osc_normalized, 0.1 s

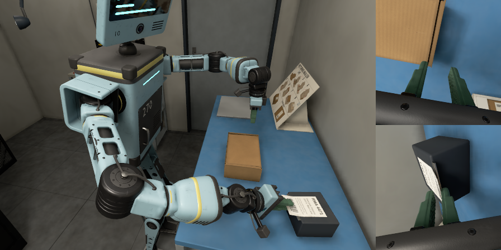R 647 -285 90, 81 41 -41, -41 -10 -91, 12. L 535 125 161, 0 1 -100, -2 100 1, 35. Base. Camera 472 -775 672, -23 81 -53, 97 25 -4

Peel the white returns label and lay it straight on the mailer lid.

[0.000, 0.000, 0.000, 0.000, 0.000, 0.000, 0.99, 0.000, 0.000, 0.000, 0.000, 0.000, 0.000, 0.36, 0.000, 0.000, 0.000]
